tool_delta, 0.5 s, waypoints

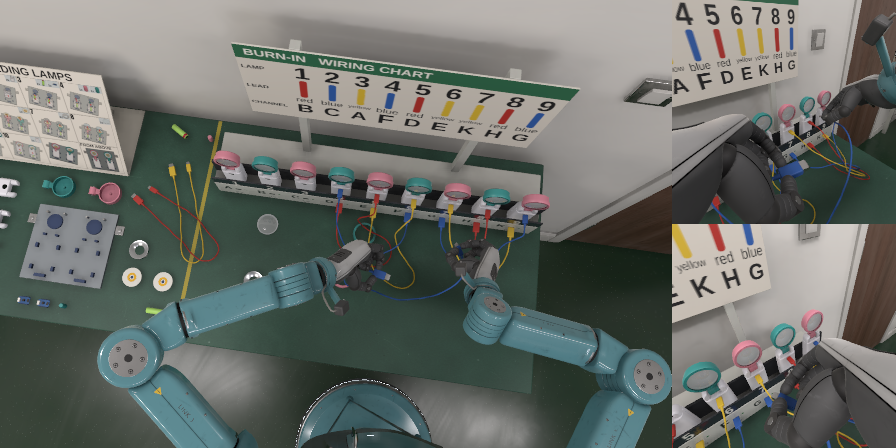R 261 1104 225, -49 72 50, 84 23 49, 1, tips 19 34 107, 18 57 108, 7 44 67. L 91 1074 164, 56 79 -25, -41 0 -91, 4, tips 18 -33 106, 18 -60 108, 6 -44 67. Base. Camera 1357, 1 97 24, 100 -1 0

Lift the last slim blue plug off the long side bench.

R490465550540520541499t500503499i501497499m500500500 L402495433536499452496t501497498i501504498m500499499 B500500500
